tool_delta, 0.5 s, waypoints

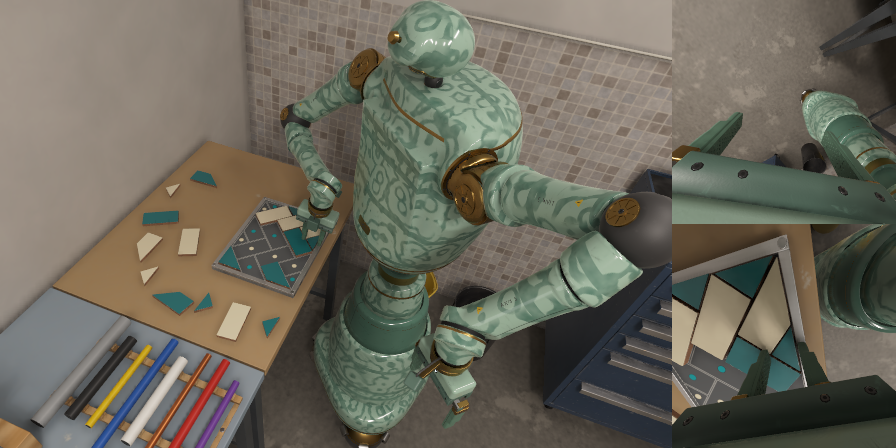R 12 975 946, -11 99 4, 93 12 -34, 39. L 251 811 401, 0 100 0, -38 0 92, 110. Base. Camera 1808, 6 69 72, 100 -8 0

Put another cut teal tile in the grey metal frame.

R499496482500500505520 L500500500 B500500500
